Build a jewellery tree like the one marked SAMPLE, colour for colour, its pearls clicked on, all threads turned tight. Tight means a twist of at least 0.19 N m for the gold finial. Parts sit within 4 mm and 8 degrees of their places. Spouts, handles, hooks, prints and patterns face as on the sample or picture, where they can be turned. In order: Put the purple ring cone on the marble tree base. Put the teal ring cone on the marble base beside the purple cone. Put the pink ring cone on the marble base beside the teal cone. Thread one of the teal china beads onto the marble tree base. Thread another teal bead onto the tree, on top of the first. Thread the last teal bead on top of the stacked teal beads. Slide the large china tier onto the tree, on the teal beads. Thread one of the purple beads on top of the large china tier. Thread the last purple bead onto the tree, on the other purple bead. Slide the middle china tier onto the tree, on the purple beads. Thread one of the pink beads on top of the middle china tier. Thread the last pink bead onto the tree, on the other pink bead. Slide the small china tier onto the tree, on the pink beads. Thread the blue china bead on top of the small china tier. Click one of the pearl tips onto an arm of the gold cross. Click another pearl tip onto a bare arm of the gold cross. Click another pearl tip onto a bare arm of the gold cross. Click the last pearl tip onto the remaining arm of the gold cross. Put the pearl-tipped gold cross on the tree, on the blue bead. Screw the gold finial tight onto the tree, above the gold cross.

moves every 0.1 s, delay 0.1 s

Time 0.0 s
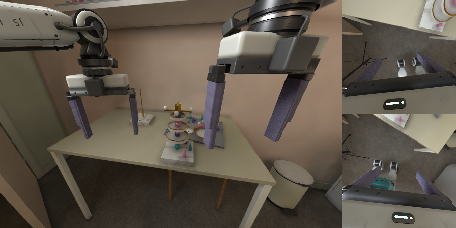C523 R535534297500600500599500516128e601486265 L455549324500600500599500516128e413494263 E491523

hold
R500498500 L500498500
R500493500e500493500 L500493500e500493500
R500487500e500486500 L500487500e500486500
R500481500e500481500 L500481500e500481500
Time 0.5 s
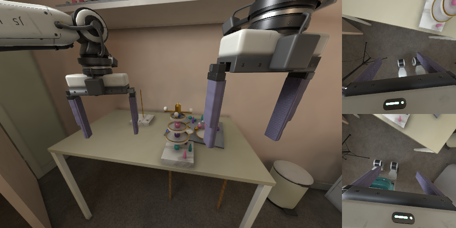C523 R535534297500600500599500516128e601487265 L455549324500600500599500516128e413495263 E491523

R500477500e499479500 L500477500e501479500
R500475500e499478500 L500475500e501478500
R500476500e499479500 L500476500e501479500
R500480500e500480500 L500480500e500480500
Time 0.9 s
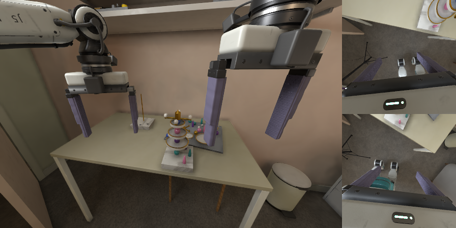C523 R535533297500600500599500516128e600487265 L455547324500600500599500516128e413495263 E491523

R500482500e500480500 L500482500e500480500
R500481500e500480500 L500481500e500480500
R500480500e500480500 L500480500e500480500
R500480500e500480500 L500480500e500480500
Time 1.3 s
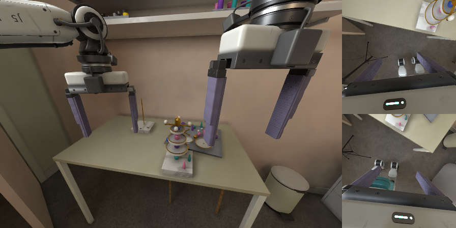C523 R535533297500600500599500516128e600487265 L455547324500600500599500516128e413495263 E491523

R500479500e500480500 L500480500e500480500
R500479500e500480500 L500480500e500480500
R500481500e500480500 L500480500e500480500
R500482500e500480500 L500481500e500481500
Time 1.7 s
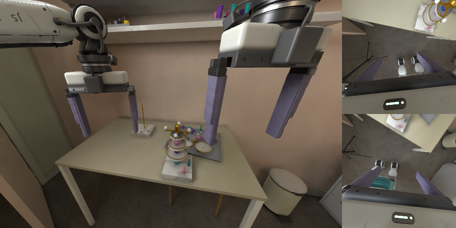C523 R535532297500600500599500516128e600487265 L455547324500600500599500516128e413495263 E491523

R500483500e501481500 L500482500e499481501
R500486500e502481501 L500486500e498482501
R500492500e502488501 L500493500e498488500
hold
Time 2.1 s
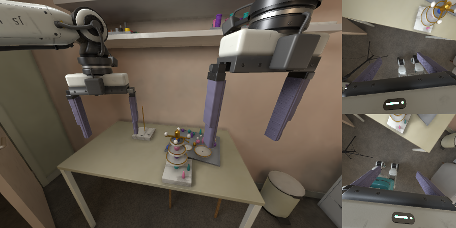C523 R535534297500600500599500516128e600487265 L455549324500600500599500516128e413495263 E491523

hold
hold
hold
hold
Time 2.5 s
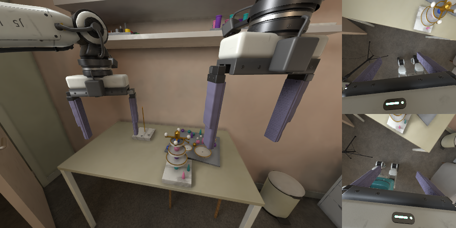C523 R535534297500600500599500516128e601486265 L455549324500600500599500516128e413494263 E491523

L501499500
L503501501500499499500
L508502501500497496500
L513504502500495493500
L519505503500492491500
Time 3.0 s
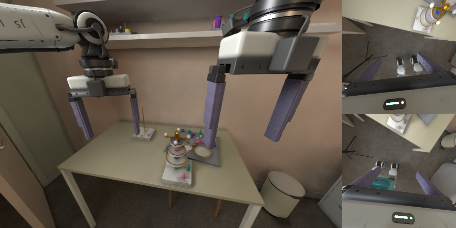C523 R535534296500600500599500516128e601486265 L457550324503600500598497518128e413495264 E491523

L525506503500490488500e496503500
L530506503499488485500e495504500
L535504504497485482500e493506501
L539501505496482479500e492508503
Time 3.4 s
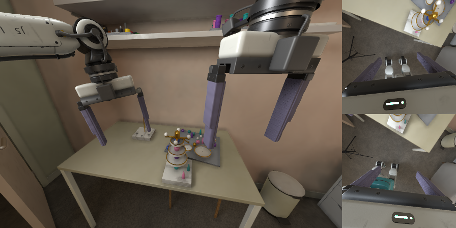C523 R535534297500600500599500516128e601486265 L467552326520598501593481533128e411496264 E491523

L542497505494479477500e490509502
L544493506491476475500e490510502
L544488508487474473500e490511503
L542482512483471471500e489513503
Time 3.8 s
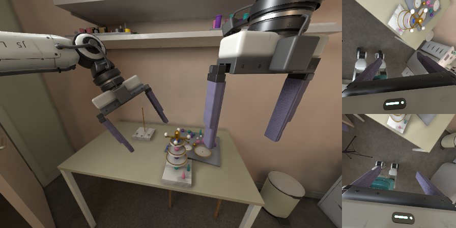C523 R535534296500600500599500516128e601486265 L486551328551586504567458562128e407500265 E491523

L539476515480469469500e488513502
L533472520476468467500e487514501
L524470525471467466500
L514470532467466465500
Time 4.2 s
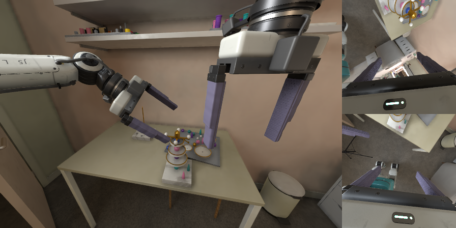C523 R535534296500600500599500516128e601486265 L503541335581557514510464593128e403505266 E491523

L503471537464465464500
L492477542461465462500
L481486545458466461500
L470497546456466461500
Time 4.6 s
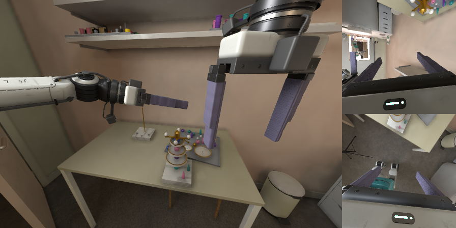C523 R535534297500600500599500516128e601486265 L505530351589523539456527586128e397512266 E491523

L464506543455466460500
L465511535454468458500
L473510523454471457500
L483507511457474459500e499502500
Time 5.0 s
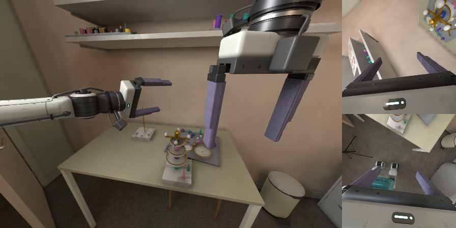C523 R535534296500600500599500516128e601486265 L490531369570510570468593519128e393519266 E491523

L487507502460476462500
L480510499462476465500
L464518499463473469500
L449523497467471475500
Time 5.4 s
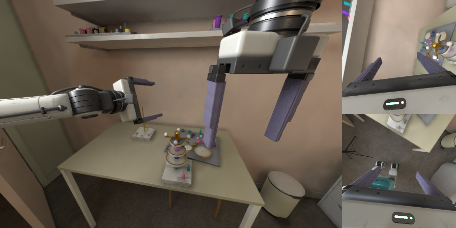C523 R535534296500600500599500516128e600486265 L482535371549523584531585458128e392519265 E491523

L440527494470470481500e488505491
L437529489473471484500e488507491
L440530483475473487500e487507489
L445528477476476489500e489506490
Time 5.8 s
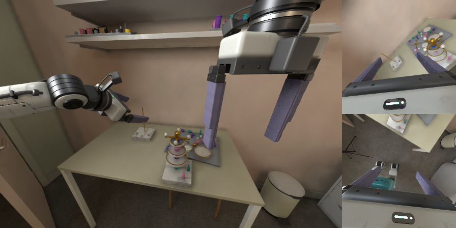C523 R535534296500600500599500516128e601486265 L458547368523550583575544452128e387521261 E491523

L452526472477478491500e490505490
L459523469479480492500e491504490
L466519469481482493500e492504491
L471516469483485494500e493503492
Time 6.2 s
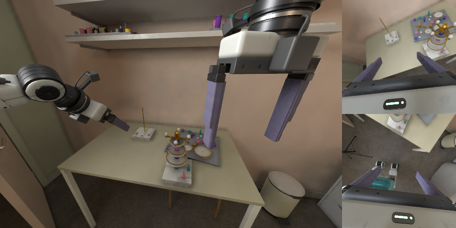C523 R535534297500600500599500516128e601486265 L437558355508574567594517471128e382523256 E491523

L476513471485488495500e494503493
L481511473487490496500e495503494
L486508477489491497500e497501496
L490505482492493498500e498500497
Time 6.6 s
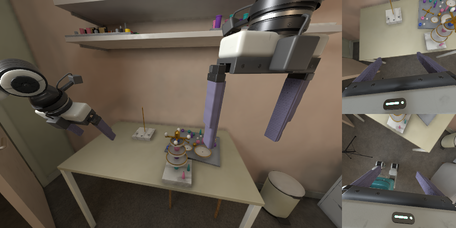C523 R535534296500600500599500516128e601486265 L426564342503587549599503488128e379525252 E491523

L493503487494496499500e498502498
L496503492496498500500
L498502497498499500500
hold
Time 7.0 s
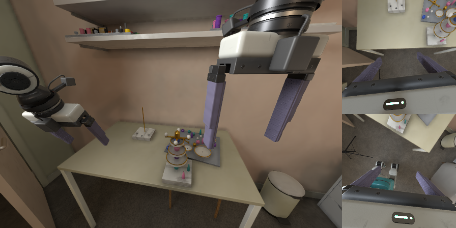C523 R535534296500600500599500516128e601486265 L423566336502591541600500495128e378526251 E491523

hold
B501500500
B508500498
B518500494
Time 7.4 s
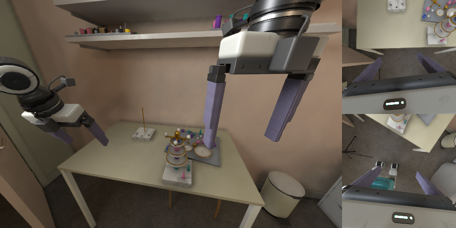C523 R535534297500600500599500516128e601486265 L423566336502591541600500495128e378526251 E491523

B530500490
B541499487
B550499485
B556499483
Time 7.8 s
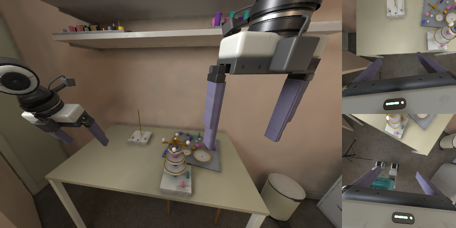C523 R535534297500600500599500516128e601486265 L423566336502591541600500495128e378526251 E491523

B561499481
B564499480
B565499480
B563499480
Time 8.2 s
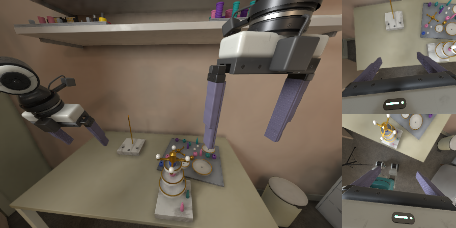C523 R535534296500600500599500516128e601486262 L423566336502591541600500495128e378526246 E491523

B559499481
L500499499 B554499483
B547499486
B537500489
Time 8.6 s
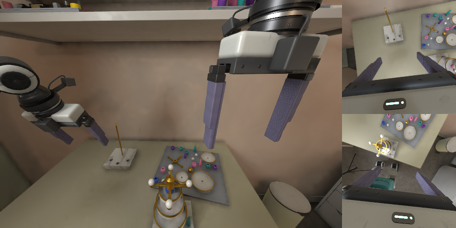C523 R535534296500600500599500516128e601486264 L423566336502591540600500495128e378526251 E491523

B527500492
B516500495
B506500496
B503500487
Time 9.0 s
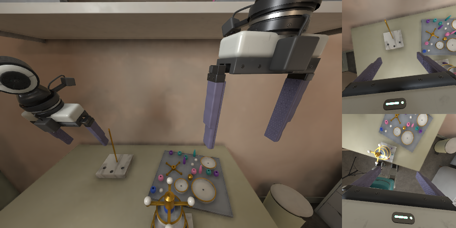C523 R535534296500600500599500516128e601486264 L423566336502591540600500495128e378526250 E491523

B506500471
B511499454
L502501503 B514499442
R502501501 B515499437
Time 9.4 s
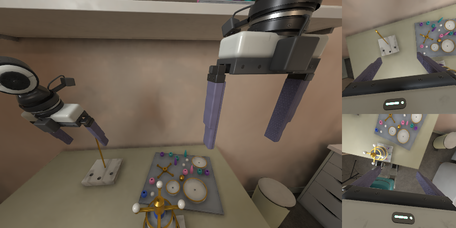C523 R535534296500600500599500516128e600486266 L423566336502591541600500495128e377526247 E491523

R501500499 L501500500 B515500439
B513500447
B510500460
L499500499 B506499477
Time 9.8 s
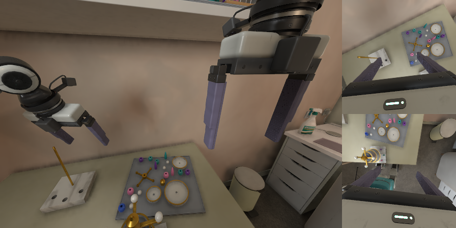C523 R536534296500600500599500516128e600486265 L423566336502591540600500495128e378526249 E491523

hold
R499499500 L498499498 B500500500
B500501499
R499500500 B501500496
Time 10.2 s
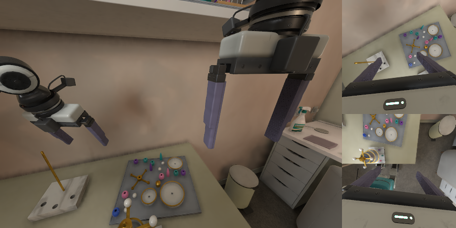C523 R535534297500600500599500516128e601486265 L423566336502591541600500495128e378526251 E491523

B501500494
B502500493
B502500491
B502500490
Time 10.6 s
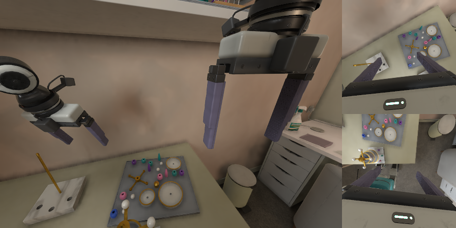C523 R535534297500600500599500516128e600486265 L423566336502591541600500495128e378526250 E491523

B503500489
B503500488
B503500486
B504500486
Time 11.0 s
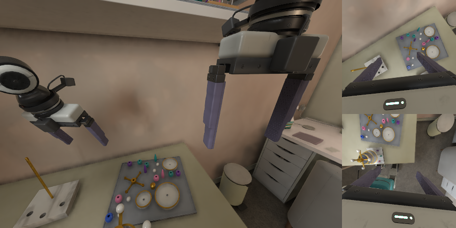C523 R535534296500600500599500516128e601486265 L423566336502591541600500495128e378526251 E491523

B504500485
B504500484
B504500483
B504500483
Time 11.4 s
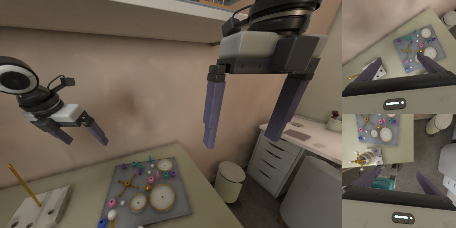C523 R535534297500600500599500516128e600486265 L423566336502591541600500495128e378526250 E491523

B504500483
B504500483
B504500483
B504500483
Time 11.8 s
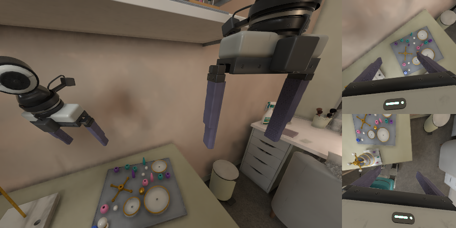C523 R535534297500600500599500516128e600486265 L423566336502591541600500495128e378526250 E491523

B504500483
B504500483
B504499484
B504499484
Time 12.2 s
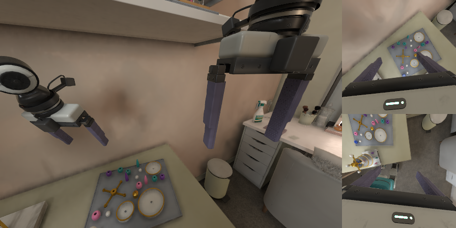C523 R535534297500600500599500516128e601486265 L423566336502591541600500495128e378526251 E491523

B504500485
B503501486
B503500487
L500500500 B503500488
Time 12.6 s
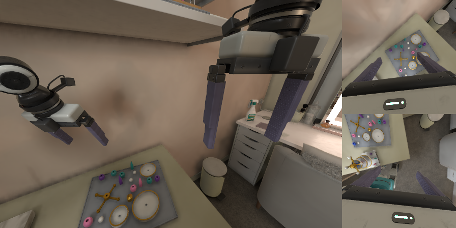C523 R535534296500600500599500516128e600486265 L423566336502591541600500495128e378526250 E491523

B503500489
B502500490
B502500491
B502500493
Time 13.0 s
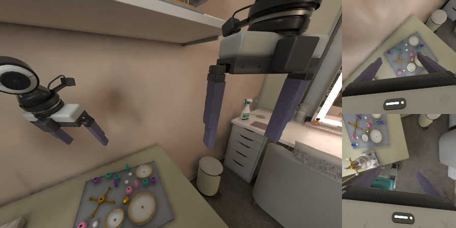C523 R535534296500600500599500516128e601486265 L423566336502591541600500495128e378526250 E491523

B501500494
B501500496
B501500497
hold
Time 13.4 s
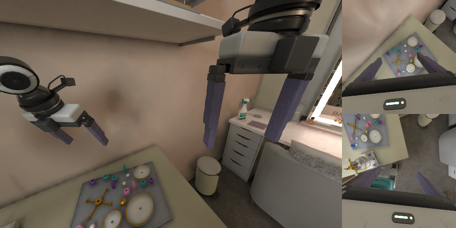C523 R535534297500600500599500516128e601486265 L423566336502591541600500495128e378526251 E491523

hold
hold
hold
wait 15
E513506
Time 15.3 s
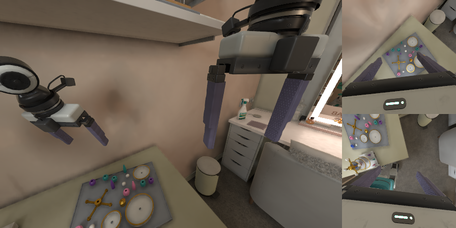C523 R535534297500600500599500516128e601486265 L423566336502591541600500495128e378526251 E491523

E539519
E573535
E605549
E626559
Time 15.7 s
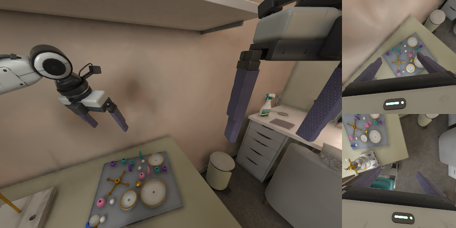C528 R548532289500600500600500497128e606484245 L445563349510591540597500476128e385524275 E502529

E634563
E626560
E603549
E569533
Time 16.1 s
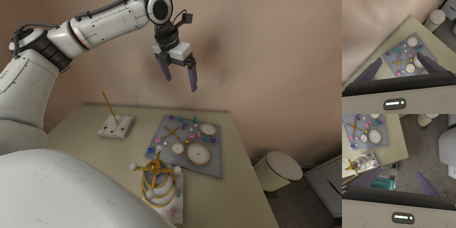C543 R574526257500600500583500444128e600478189 L519558363529591528569500428128e428518331 E534544

hold
hold
hold
hold
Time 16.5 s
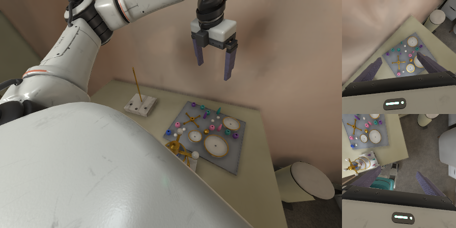C548 R578525245500600500572500431128e591477173 L542556358534591523556500417128e448516344 E545549

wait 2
L500501500
L501508501
L503518502500501500500
L505531503500502500500
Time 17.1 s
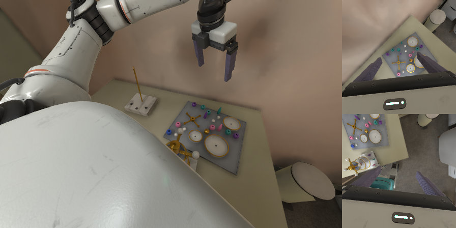C548 R578524244500600500572500430128e591477173 L543558359534591523555500417128e448517344 E545549

L507542504499502501500
L508548505499503501500
L509551505500503500460e505518503
L509552504500503500460e505516502
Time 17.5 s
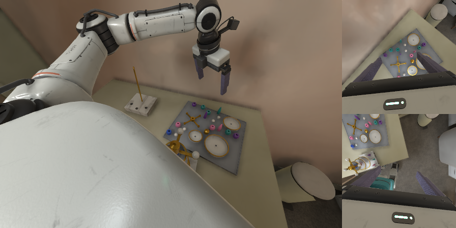C548 R578525244500600500572500430128e591477173 L546577361534592520552500414128e449524345 E545549

L509552504500503501460
L509552505500503501500
L509551505500503500460
L508549505500502500460
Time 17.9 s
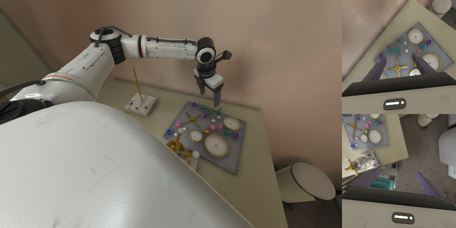C548 R578524244500600500572500430128e591476173 L550600363533593518548500412088e452531346 E545549

L508545504500502500460e511517499
Re500499500 L506534503500502500461e510511499
L504522502
L502510501
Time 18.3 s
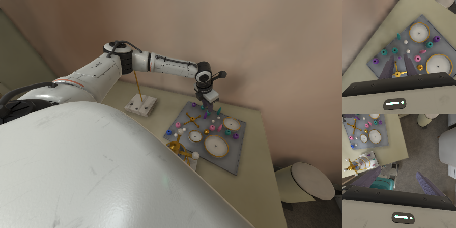C548 R578525244500600500572500430128e591477173 L553619364533593517545500411034e458540346 E545549

L501502500
hold
hold
L500506501
L501514502
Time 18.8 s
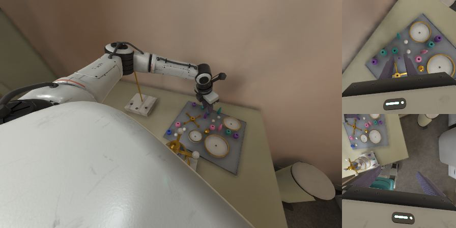C548 R578524244500600500572500430128e591476173 L554619364534593517545500411034e458541346 E545549

L501522501
L500525501
L500522500
L500516500500500500466
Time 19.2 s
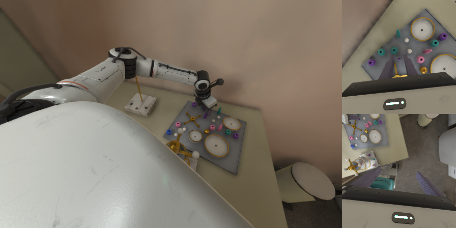C548 R578525244500600500572500430128e591476173 L554629365533593517545500411034e460546345 E545549

L500509500
hold
L500501500
L500500500
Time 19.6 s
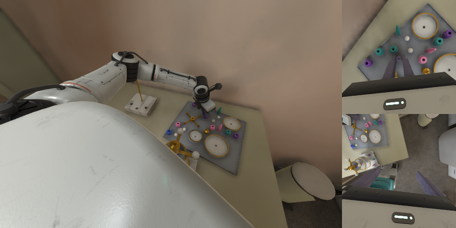C548 R578525244500600500572500430128e591476173 L554633365533593517545500411017e460547345 E545549

hold
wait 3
L498492500
L494485501
L481482504500497500500
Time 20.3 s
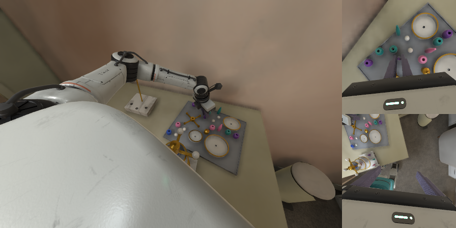C548 R578525244500600500572500430128e591476173 L554632365534593517545500411016e460546345 E545549

L465483506500495500500e467487502
L454487508500494500500e459486500
L449494509499493500500
L448498510499492501500
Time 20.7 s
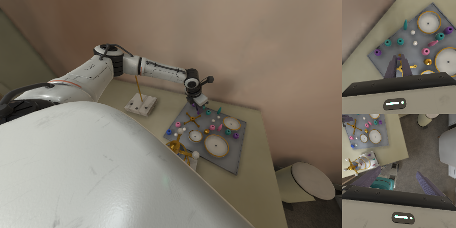C548 R578524244500600500572500430128e591476173 L540624367533592520551500414016e446541346 E545549

L448499510500493501500
L448499509500493500500
L447500509500493500500
L448500509500493501500
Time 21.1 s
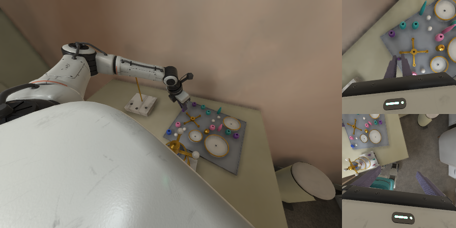C548 R578524244500600500572500430128e591476173 L517623371530592523560500420016e426539341 E545549

L448500510499493501500
L448500510499493500500
L448501510500493500500
L448501509500492500500
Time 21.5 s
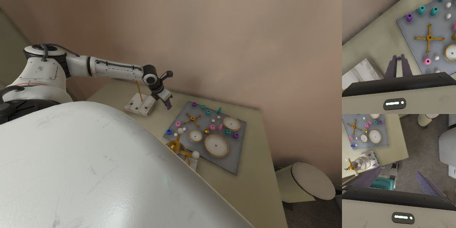C548 R578524244500600500572500430128e591476173 L494623375528593525569500427016e409537332 E545549

L448500509500492500500
L450500509500493501500
L455500509500494501500
L466500506500495501500
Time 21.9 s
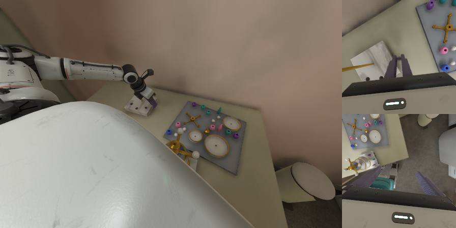C548 R578524244500600500572500430128e591476173 L471623379524593529576500435016e396534320 E545549

L477500504500497500500e490500489
L489500502e495502495
L497500501e499501499
hold
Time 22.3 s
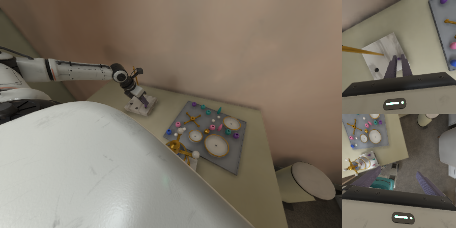C548 R578524244500600500572500430128e591476173 L460623381523593530579500439016e392534315 E545549

hold
L500501500
L500503500
L500504500
